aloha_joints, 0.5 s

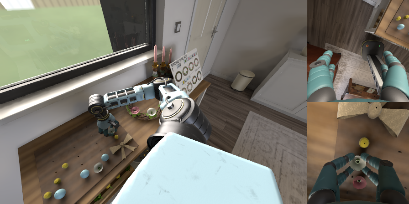R joints 46 60 -59 111 -112 89 141, 429 -266 30, 0 0 -100, 10 99 0, 12, tips 19 -15 131, 19 14 131, -19 18 130, -19 -18 131. L joints 119 81 -92 126 -70 108 -42, 345 306 282, 0 0 -100, 0 -100 0, 112, tips 19 66 131, 19 -66 131, -19 -66 131, -19 66 131. Torso joints 698. Base. Head -67 45. Camera 85 -74 581, 27 -65 -71, -92 -39 0
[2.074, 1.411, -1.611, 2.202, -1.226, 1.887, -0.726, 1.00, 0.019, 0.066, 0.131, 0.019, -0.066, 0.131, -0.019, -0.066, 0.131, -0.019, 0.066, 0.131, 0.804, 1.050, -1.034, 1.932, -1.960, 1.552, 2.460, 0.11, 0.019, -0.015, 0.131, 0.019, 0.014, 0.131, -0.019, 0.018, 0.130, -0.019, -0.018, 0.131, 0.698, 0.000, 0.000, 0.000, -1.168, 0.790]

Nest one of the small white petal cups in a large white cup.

[2.074, 1.412, -1.610, 2.202, -1.226, 1.887, -0.726, 1.00, 0.019, 0.066, 0.131, 0.019, -0.066, 0.131, -0.019, -0.066, 0.131, -0.019, 0.066, 0.131, 0.852, 1.068, -0.994, 1.974, -1.901, 1.626, 2.474, 0.00, 0.019, -0.009, 0.129, 0.019, 0.005, 0.127, -0.019, 0.011, 0.128, -0.019, -0.011, 0.128, 0.698, 0.000, 0.000, 0.000, -1.168, 0.790]
